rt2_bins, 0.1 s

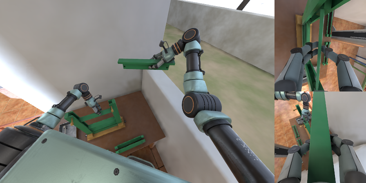R 620 88 649, -15 73 -66, 98 21 1, 14, tips 0 -15 145, 12 16 146, -12 16 146. L 364 409 313, -20 -41 -89, -70 -58 43, 2, tips 0 9 145, 12 -10 146, -12 -10 147. Base. Head 17 50. Camera 129 26 980, 61 19 -77, 29 -96 0

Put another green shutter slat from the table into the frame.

0 128 128 128 128 128 128 255 128 128 128 128 128 128 128 128 128 128 128 111 128 128 128 255 128 128 128 128 128 128 128 128 128 128 128 128 128 128
